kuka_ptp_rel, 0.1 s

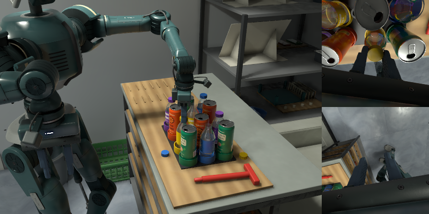R joints 136 86 -124 111 -82 100 -97, 359 -429 333, 1 0 -100, -85 -53 -1, 36. L joints 92 33 -108 92 -89 73 -108, 486 148 171, 0 0 -100, 24 -97 0, 30. Torso joints 467. Base. Camera 744 -871 763, -29 84 -46, 95 32 -2

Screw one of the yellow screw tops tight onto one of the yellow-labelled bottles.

L: PTP_REL {A1 -0.09, A2 -0.14, A3 0.31, A4 -0.34, A5 0.30, A6 0.58, A7 -11.67}
L: GRIP(20.3)
